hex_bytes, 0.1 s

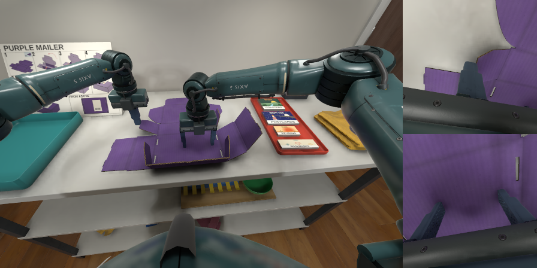R -10 377 374, 0 100 1, 99 0 11, 88. L -242 341 453, -1 100 1, 99 1 11, 0. Base. Head -6 42. Camera 1191, 0 67 74, 100 0 0

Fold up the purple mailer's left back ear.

8008008008008008003268088CF7CF7527F77FDFEE800800800800800
